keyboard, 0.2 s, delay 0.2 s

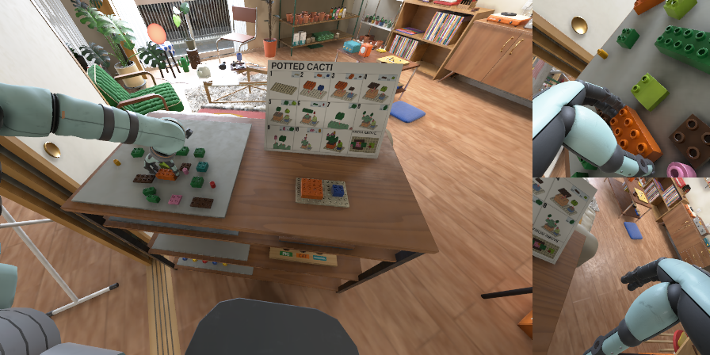R 410 122 251, -4 100 -7, 53 8 85, 81, tips 13 -10 103, 18 89 104, 3 90 105. L -346 467 403, 0 100 0, 99 0 -15, 60, tips 13 -2 105, 20 -74 105, 6 -75 105. Base. Head 7 43. Camera 495, -1 78 63, 100 2 0

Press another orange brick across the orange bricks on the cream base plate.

L> r10 s1 x18 thumb 0 -3 -2 index 0 3 -1 middle 0 3 -2
